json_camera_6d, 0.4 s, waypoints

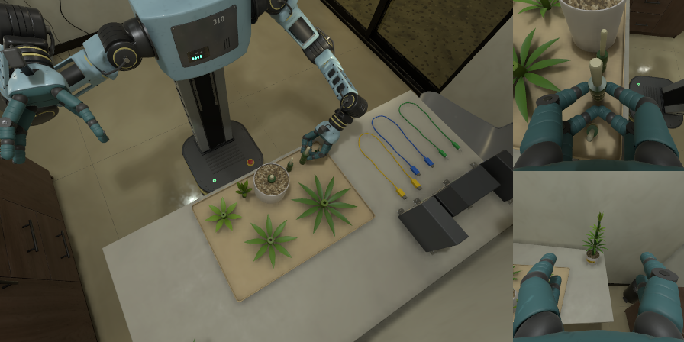R -340 -49 461, 35 93 -5, -88 31 -37, 112, tips 19 -66 131, 19 66 131, -19 66 131, -19 -66 131. L 189 -64 969, -57 67 48, -60 -73 32, 16, tips 19 15 130, 19 -18 131, -19 -5 126, -19 5 126. Base. Camera 908, 1 -42 -91
{"right": {"position": [-0.340, -0.049, 0.461], "rotation": [0.328, -0.170, -0.929, -0.876, 0.313, -0.367], "gripper": 0.112, "thumb": [0.019, -0.066, 0.131], "index": [0.019, 0.066, 0.131], "middle": [-0.019, 0.066, 0.131], "ring": [-0.019, -0.066, 0.131]}, "left": {"position": [0.189, -0.064, 0.969], "rotation": [-0.567, 0.100, -0.818, -0.597, -0.734, 0.324], "gripper": 0.016, "thumb": [0.019, 0.015, 0.130], "index": [0.019, -0.018, 0.131], "middle": [-0.019, -0.005, 0.126], "ring": [-0.019, 0.005, 0.126]}, "base": [0.000, 0.000, 0.000]}

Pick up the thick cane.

{"right": {"position": [-0.340, -0.049, 0.461], "rotation": [0.328, -0.169, -0.929, -0.876, 0.313, -0.367], "gripper": 0.112, "thumb": [0.019, -0.066, 0.131], "index": [0.019, 0.066, 0.131], "middle": [-0.019, 0.066, 0.131], "ring": [-0.019, -0.066, 0.131]}, "left": {"position": [0.183, -0.080, 0.920], "rotation": [-0.547, 0.126, -0.828, -0.634, -0.708, 0.311], "gripper": 0.002, "thumb": [0.019, -0.013, 0.114], "index": [0.019, 0.025, 0.101], "middle": [-0.019, 0.023, 0.104], "ring": [-0.019, -0.023, 0.104]}, "base": [0.000, 0.000, 0.000]}
